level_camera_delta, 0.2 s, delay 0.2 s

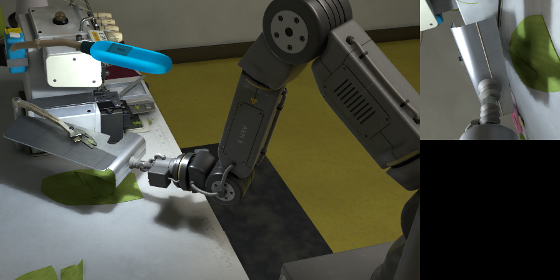R -87 758 989, -91 18 37, 16 98 -7, 40. Base. Camera 829, 5 57 82, 100 -8 0

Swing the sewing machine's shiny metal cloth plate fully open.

R550485492500500500500 B500500500
